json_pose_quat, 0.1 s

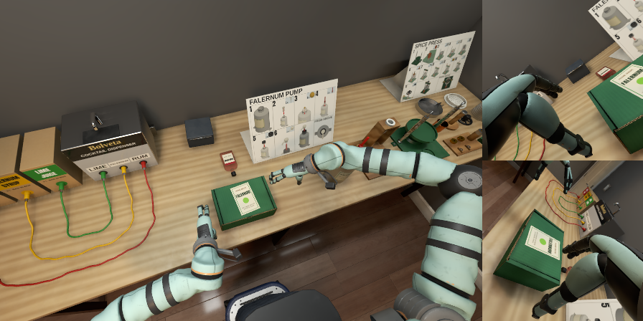R 504 -143 1063, 4 8 -100, 33 94 9, 81, tips 13 -11 103, 18 89 104, 3 90 106. L 449 146 1057, 33 -18 -93, -94 -6 -33, 81, tips 12 10 103, 18 -90 104, 3 -90 105. Base. Camera 233 150 1797, 47 -20 -86, -32 -95 5
{"right": {"position": [0.504, -0.143, 1.063], "rotation": [0.011, 0.170, 0.984, 0.043], "gripper": 0.081, "thumb": [0.013, -0.011, 0.103], "index": [0.018, 0.089, 0.104], "middle": [0.003, 0.090, 0.106]}, "left": {"position": [0.449, 0.146, 1.057], "rotation": [0.053, -0.705, 0.682, -0.184], "gripper": 0.081, "thumb": [0.012, 0.010, 0.103], "index": [0.018, -0.090, 0.104], "middle": [0.003, -0.090, 0.105]}, "base": [0.000, 0.000, 0.000]}

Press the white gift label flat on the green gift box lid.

{"done": true}
